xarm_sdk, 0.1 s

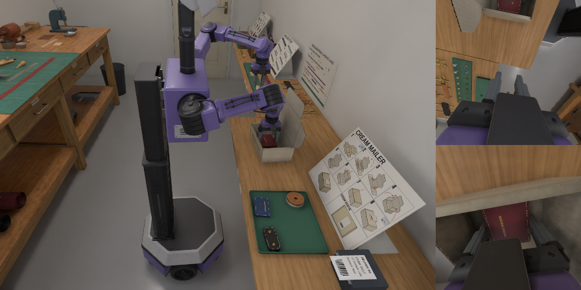R 474 73 20, 0 1 -100, 100 3 0, 84. L 440 279 247, 0 0 -100, -100 0 0, 31. Base. Camera 44 -1055 841, 11 79 -60, 99 -11 5
right.set_servo_cartesian([473.8, 72.8, 20.1, 179.9, -0.3, 92.0])
right.set_gripper_position(761)
left.set_servo_cartesian([440.4, 279.2, 247.2, -179.9, 0.0, -90.0])
left.set_gripper_position(283)
base.move(0.0, 0.0, 0.0)

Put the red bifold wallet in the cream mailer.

right.set_servo_cartesian([473.8, 73.1, 20.0, 179.9, -0.3, 91.9])
right.set_gripper_position(850)
left.set_servo_cartesian([440.2, 278.9, 247.3, -179.9, 0.0, -90.0])
